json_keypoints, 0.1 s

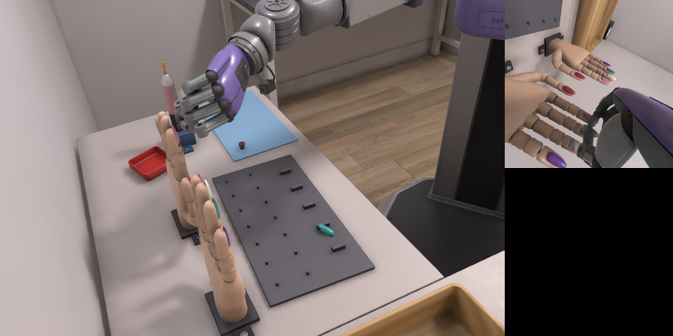R 758 -362 997, 69 -68 -26, 70 72 -2, 0, tips 18 37 104, 19 58 104, 7 33 77, -9 29 70, -17 31 62. Base. Camera 1126 35 1312, -64 -47 -61, -52 85 -11
{"arm": {"points": [675.6, -280.9, 1028.8, 751.3, -369.2, 997.6, 765.2, -354.8, 997.2], "thumb": [17.6, 36.6, 103.9], "index": [18.9, 58.0, 103.6], "middle": [6.6, 33.2, 77.3], "ring": [-8.6, 29.5, 70.1], "little": [-17.5, 31.1, 62.5]}, "base": [0.0, 0.0, 0.000]}

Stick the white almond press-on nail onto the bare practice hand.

{"arm": {"points": [678.6, -282.9, 1029.5, 754.2, -371.2, 998.2, 768.2, -356.8, 997.9], "thumb": [17.9, 37.7, 102.7], "index": [19.7, 54.5, 102.0], "middle": [6.6, 33.3, 77.2], "ring": [-8.5, 29.2, 68.6], "little": [-16.4, 31.5, 63.3]}, "base": [0.1, -0.1, 0.000]}
